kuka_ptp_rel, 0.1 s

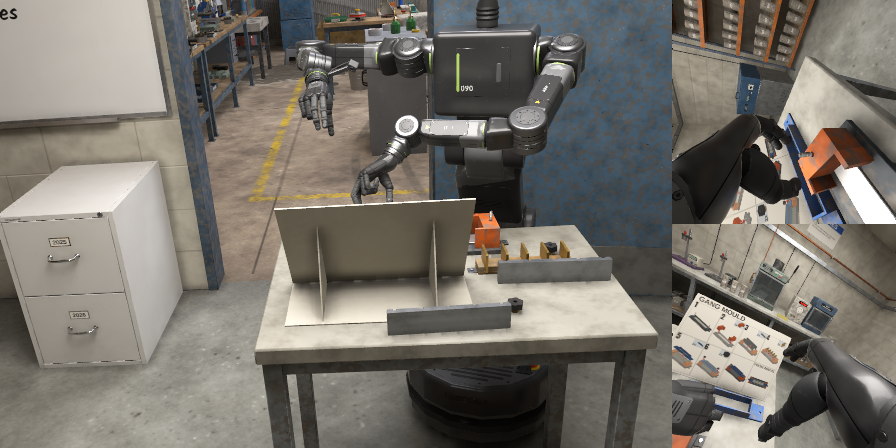R joints 56 93 -52 123 75 -32 32, 450 -333 332, 37 26 -89, 89 16 42, 96, tips 15 -12 123, 24 105 124, 6 106 125, -10 40 66, -22 39 60. L joints 65 -8 -90 81 21 -66 18, 456 -209 125, 54 21 -82, -35 94 1, 50, tips 15 -14 124, 24 -80 126, 7 -80 126, -10 -40 66, -22 -39 59. Torso joints 374. Base. Camera 1926 311 765, -84 -36 -40, -37 93 -7

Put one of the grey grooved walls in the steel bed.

R: SET_thumb({thumb_x 0.1, thumb_y 2.4, thumb_z 0.5})
R: SET_index({index_x 0.0, index_y -4.5, index_z 0.5})
R: SET_middle({middle_x 0.2, middle_y -3.0, middle_z 0.0})
L: PTP_REL {A1 -0.08, A2 0.28, A3 0.13, A4 0.29, A5 0.01, A6 -0.11, A7 0.19}
L: GRIP(47.2)
L: SET_thumb({thumb_x 0.0, thumb_y -3.2, thumb_z 0.0})
L: SET_index({index_x 0.0, index_y 3.1, index_z 0.0})
L: SET_middle({middle_x 0.0, middle_y 3.6, middle_z -0.5})
